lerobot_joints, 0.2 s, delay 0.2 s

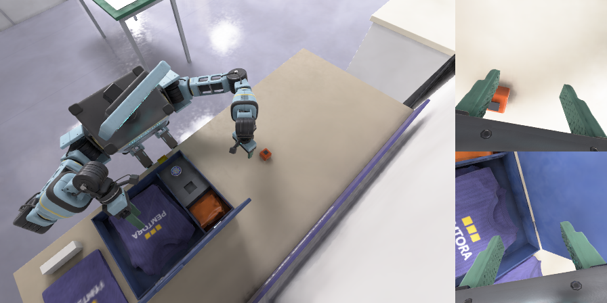R joints 149 40 -74 102 84 -102 -30, 557 -197 1137, 57 -1 -82, 82 0 57, 70. L joints 136 52 -89 95 99 -100 -49, 541 311 936, 0 0 -100, -100 4 0, 74. Torso joints 303. Base. Camera 871 -13 1850, -37 25 -89, 66 75 -6
{"right_j1.pos": 148.9, "right_j2.pos": 39.8, "right_j3.pos": -73.9, "right_j4.pos": 101.5, "right_j5.pos": 84.4, "right_j6.pos": -101.5, "right_j7.pos": -29.6, "right_grip.pos": 64, "left_j1.pos": 136.2, "left_j2.pos": 52.4, "left_j3.pos": -89.2, "left_j4.pos": 95.1, "left_j5.pos": 98.9, "left_j6.pos": -100.0, "left_j7.pos": -48.5, "left_grip.pos": 68, "t1.pos": 303.2, "forward.pos": 0.0, "left.pos": 0.0, "turn_left.pos": 0.0}

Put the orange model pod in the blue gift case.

{"right_j1.pos": 148.6, "right_j2.pos": 39.9, "right_j3.pos": -74.0, "right_j4.pos": 101.8, "right_j5.pos": 84.3, "right_j6.pos": -101.4, "right_j7.pos": -29.5, "right_grip.pos": 64, "left_j1.pos": 133.7, "left_j2.pos": 53.3, "left_j3.pos": -90.4, "left_j4.pos": 80.9, "left_j5.pos": 94.6, "left_j6.pos": -98.8, "left_j7.pos": -65.1, "left_grip.pos": 68, "t1.pos": 305.2, "forward.pos": -0.1, "left.pos": 0.1, "turn_left.pos": 0.0}
